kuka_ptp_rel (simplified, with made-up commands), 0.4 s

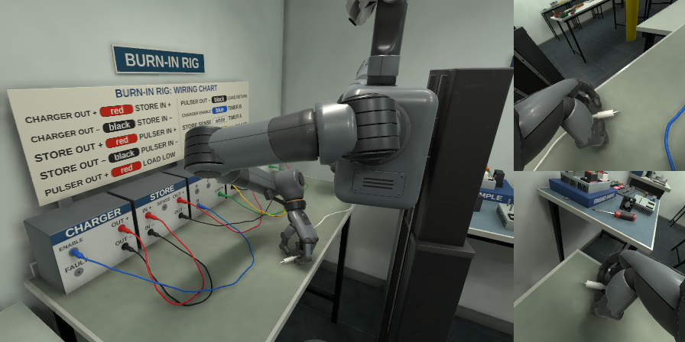R joints 53 123 -121 125 -109 59 30, 71 -495 2, 9 -33 -94, -99 8 -13, 13, tips 17 26 108, 26 67 109, 6 44 75, -13 41 66. L joints 80 22 -107 107 -85 84 77, 224 56 4, 26 21 -94, 86 -50 13, 13, tips 17 -26 107, 26 -67 109, 6 -43 75, -13 -40 66. Torso joints 672. Base. Camera 130 707 495, 27 -90 -33, -96 -29 0

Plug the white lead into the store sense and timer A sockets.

R: PTP_REL {A1 -0.23, A2 -1.98, A3 -0.42, A4 -1.18, A5 0.07, A6 -0.86, A7 0.90}
R: GRIP(13.5)
L: PTP_REL {A1 -0.63, A2 -0.37, A3 -0.47, A4 -1.23, A5 -0.26, A6 -0.37, A7 -0.53}
L: GRIP(12.6)
